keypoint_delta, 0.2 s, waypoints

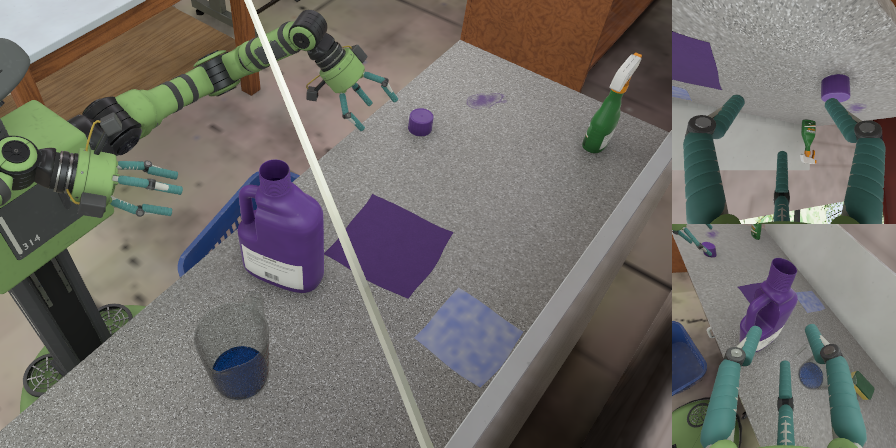R -262 784 714, 89 42 15, 43 -73 -53, 56. L 94 947 1105, 63 75 -20, -18 40 90, 94. Camera 1070, 1 77 64, 100 -1 0

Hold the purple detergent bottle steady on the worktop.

R515561541523453524497503472 L568501520449500563539516597
